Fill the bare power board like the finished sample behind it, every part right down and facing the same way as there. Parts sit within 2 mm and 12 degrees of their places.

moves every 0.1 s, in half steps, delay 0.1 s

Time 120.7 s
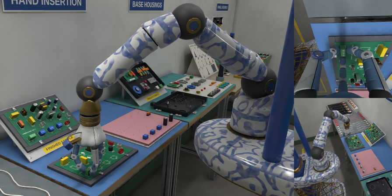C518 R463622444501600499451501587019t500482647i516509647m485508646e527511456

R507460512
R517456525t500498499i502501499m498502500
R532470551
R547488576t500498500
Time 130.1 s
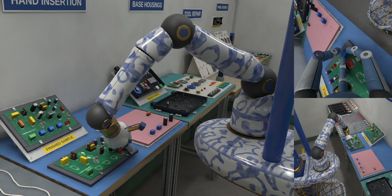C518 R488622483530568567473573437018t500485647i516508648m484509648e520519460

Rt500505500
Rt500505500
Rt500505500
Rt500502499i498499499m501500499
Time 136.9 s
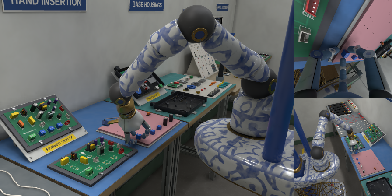C518 R495624503523583550538445574028t500480647i519511647m479511647e531512446

hold
hold
R500494500
R500488500498498500500
R500482500492494500500
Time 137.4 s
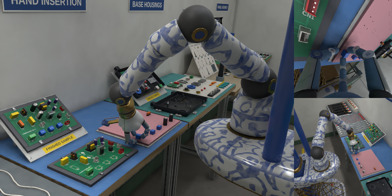C518 R495623503523583550538445574026t500480647i518511647m482511647e531511446

R500478502486490501500
R502478506476484499500
R504482508468476499500
R504486510462470502500
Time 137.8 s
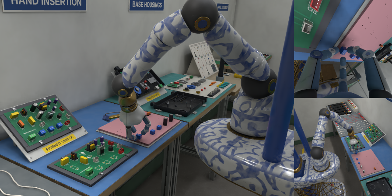C518 R495619504519589541531455584026t500480647i518511647m482511647e534502456

R505492512460468504500
R507496512460468506500
R507498512462468508500
R504500510466468509500
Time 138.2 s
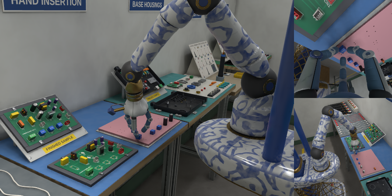C518 R496618505509598518510481598026t500480647i518511647m482511647e539492475

R502502508472472511500
R502502506480482509500
R502500504488488505500
R500500500494494502500
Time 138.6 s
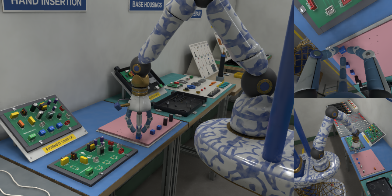C518 R496618506501600501493499600026t500480647i518511647m482511647e542490487

R500500500
hold
hold
hold
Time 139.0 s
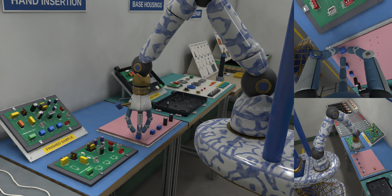C518 R496618506500600500492500600026t500480647i518511647m482511647e542490488

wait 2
R500512500
R502522500t500503500i497498500m503498500
R502522500498498498500t500505500i495497500m504497500
R500514502t500505500m505497500
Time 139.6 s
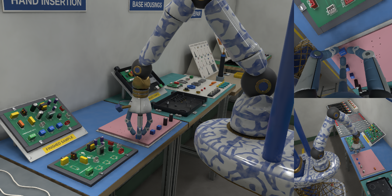C518 R496621506501600499491501600021t500482647i516509647m484509647e540492489

R500506502500500500500t500505500i495497500m505497500
R500502500t500501500i495497500m501500500
Rt500503498i497498498m504498498
Rt500504498i496497497m505496497
